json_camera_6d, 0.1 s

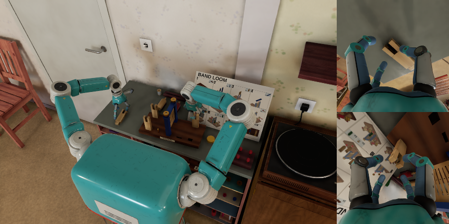R 147 -5 1339, 22 43 87, -92 -19 33, 58, tips 0 -36 123, 36 0 123, 0 36 123, -36 0 123. L -286 -22 1549, 9 68 73, 95 17 -28, 43, tips 0 28 123, 53 0 123, 0 -28 123, -92 0 111. Base. Camera 1125, -8 -69 -72
{"right": {"position": [0.147, -0.005, 1.339], "rotation": [-0.314, 0.879, -0.358, -0.923, -0.195, 0.331], "gripper": 0.058, "thumb": [0.000, -0.036, 0.123], "index": [0.036, 0.000, 0.123], "middle": [0.000, 0.036, 0.123], "ring": [-0.036, 0.000, 0.123]}, "left": {"position": [-0.286, -0.022, 1.549], "rotation": [0.311, -0.714, 0.627, 0.946, 0.170, -0.275], "gripper": 0.043, "thumb": [0.000, 0.028, 0.123], "index": [0.053, 0.000, 0.123], "middle": [0.000, -0.028, 0.123], "ring": [-0.092, 0.000, 0.111]}, "base": [0.000, 0.000, 0.000]}

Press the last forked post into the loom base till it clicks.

{"right": {"position": [0.147, -0.005, 1.339], "rotation": [-0.314, 0.879, -0.358, -0.923, -0.195, 0.331], "gripper": 0.058, "thumb": [0.000, -0.036, 0.123], "index": [0.036, 0.000, 0.123], "middle": [0.000, 0.036, 0.123], "ring": [-0.036, 0.000, 0.123]}, "left": {"position": [-0.284, -0.011, 1.559], "rotation": [0.311, -0.713, 0.628, 0.946, 0.171, -0.275], "gripper": 0.043, "thumb": [0.000, 0.028, 0.123], "index": [0.053, 0.000, 0.123], "middle": [0.000, -0.028, 0.123], "ring": [-0.093, 0.000, 0.110]}, "base": [0.000, 0.000, 0.000]}
